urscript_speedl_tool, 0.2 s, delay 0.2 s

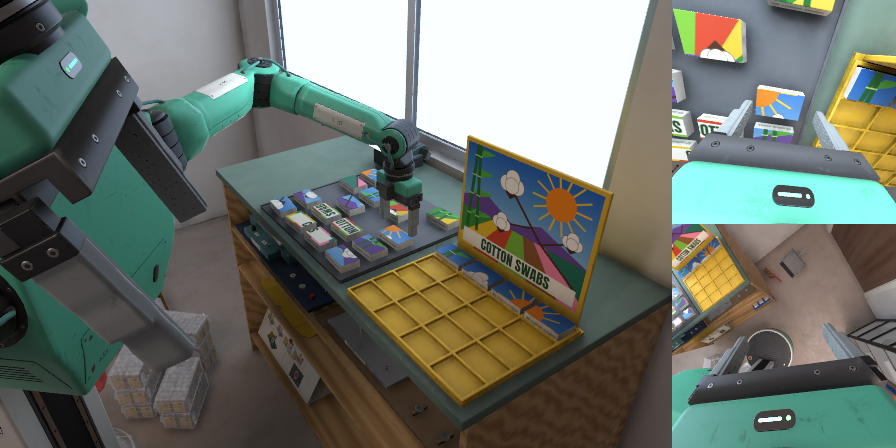R -95 153 225, 37 92 13, 15 8 -98, 110. L 120 610 1017, 2 100 0, 54 -1 -84, 90. Base. Camera 673, -2 51 86, 100 5 0

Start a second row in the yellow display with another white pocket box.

speedl(in_tool([0.001, 0.000, 0.001, 0.00, 0.00, 0.00]), a=5) # right
rq_move(0) # right
speedl(in_tool([-0.004, 0.000, 0.001, 0.00, 0.00, 0.00]), a=5) # left
rq_move(45) # left
set_base([0.000, 0.000, 0.00])
